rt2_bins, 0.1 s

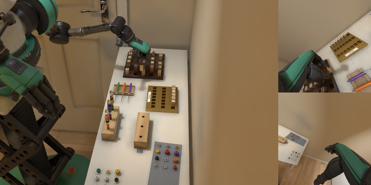R 367 -307 479, -1 0 -100, 100 0 -1, 96, tips 15 -12 123, 21 106 124, 4 106 125, -13 107 122, -28 104 102. L 414 397 109, 0 1 -100, -97 -23 0, 3, tips 15 -34 124, 16 -60 125, 7 -44 65, -10 -41 57, -21 -40 52. Base. Camera 795 -789 1036, -24 71 -66, 95 31 0

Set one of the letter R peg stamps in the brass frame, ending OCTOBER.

0 128 128 128 128 128 128 0 128 128 128 128 128 128 128 128 128 128 128 128 128 128 128 144 116 128 128 128 128 255 128 128 128 128 128 128 128 128 128 128 128 128 128 128 128 128 128 128
